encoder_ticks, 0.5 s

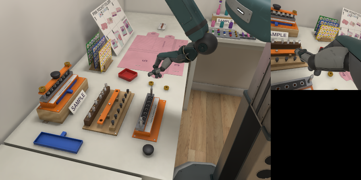R joints 27 87 135 -90 29, 331 -108 981, 35 15 -93, 63 -77 12, 0, tips 63 50 111, 21 45 120, 5 43 114. Torso joints 980. Base. Camera 365 656 1486, 6 -79 -60, -100 -8 0
2361,3039,3583,1023,2378,0,63,50,111,21,45,120,5,43,114,980,0,0,2048

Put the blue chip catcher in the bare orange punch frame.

2265,2915,3565,1476,2864,0,64,51,111,21,46,120,5,43,114,980,0,0,2048
